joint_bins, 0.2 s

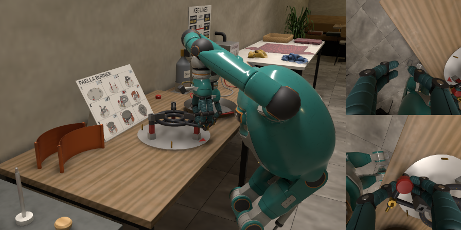R joints 149 37 -87 119 115 -74 110, 312 48 123, 4 -1 -100, 100 -3 4, 25, tips 0 -20 145, 12 21 145, -12 22 146. L joints 134 105 -72 116 -61 112 -23, 380 355 239, -2 4 -100, 36 -93 -4, 20, tips 0 19 146, 12 -18 147, -12 -19 146. Torso joints 351. Base. Camera 516 1416 650, -4 -94 -34, -100 4 1

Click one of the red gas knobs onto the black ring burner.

126 127 126 130 125 130 130 20 128 128 128 128 128 128 128 128 128 128 128 128 128 128 128 128 41 128 128 128 128 128 128 128 128 128 128 128 128 128
